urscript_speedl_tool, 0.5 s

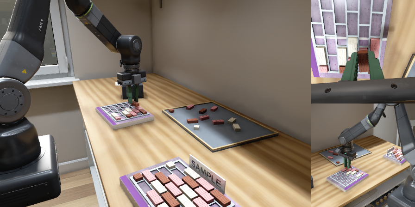R -100 296 913, 0 100 0, 80 0 60, 17. Base. Camera 370, -1 32 95, 100 2 0

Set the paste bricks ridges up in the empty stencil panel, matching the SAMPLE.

speedl(in_tool([0.042, -0.118, 0.028, -0.01, 0.00, 0.23]), a=5)
rq_move(254)
set_base([0.000, 0.000, 0.000])
